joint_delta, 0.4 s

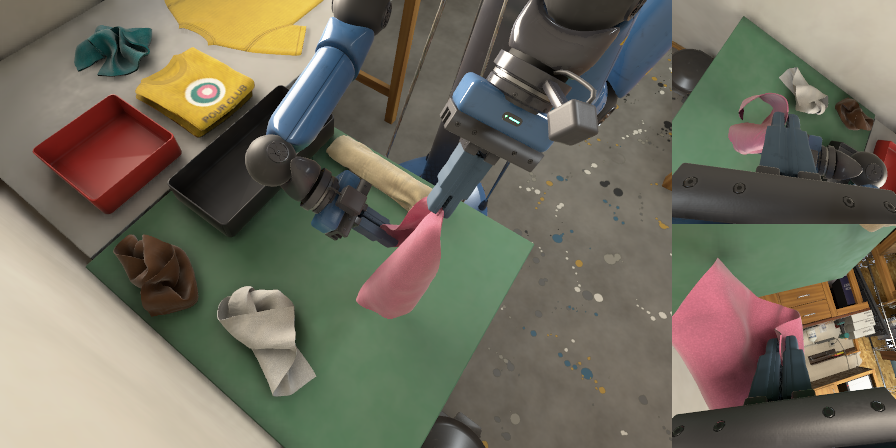R joints -11 19 68 62 -93 -87, 487 65 940, -24 85 -46, -97 -21 11, 6. L joints -15 12 135 -5 -111 -146, 516 121 1145, 58 -6 -81, 30 -91 29, 3. Torso joints 763. Base. Camera 763 158 1503, -38 -28 -88, -60 80 1

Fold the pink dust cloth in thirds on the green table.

R487467658388504624499 L560511487535491586501 B500500500
